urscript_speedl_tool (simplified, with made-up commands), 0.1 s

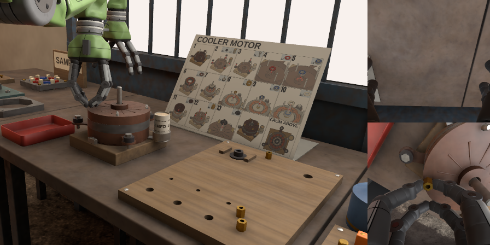R -207 205 780, 2 98 -18, 100 0 9, 8, tips 18 -12 146, 18 11 147, -18 6 146, -18 -5 146. L -207 182 1109, 0 100 0, -79 0 62, 126, tips 19 86 139, 18 -86 139, -18 -86 139, -18 87 139. Base. Camera 307, 2 30 95, 100 -6 0

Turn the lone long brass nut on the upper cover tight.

right: speedl(in_tool([0.000, 0.000, 0.000, 0.05, 0.03, 0.26]), a=5)
right: rq_move(255)
right: set_thumb([0.000, 0.000, 0.000])
right: set_index([0.000, 0.000, 0.000])
right: set_middle([0.000, 0.000, 0.000])
right: set_ring([0.000, 0.000, 0.000])
left: speedl(in_tool([0.000, 0.000, 0.000, 0.00, 0.00, 0.00]), a=5)
left: rq_move(0)
left: set_thumb([0.000, 0.000, 0.000])
left: set_index([0.000, 0.000, 0.000])
left: set_middle([0.000, 0.000, 0.000])
left: set_ring([0.000, 0.000, 0.000])
set_base([0.000, 0.000, 0.00])
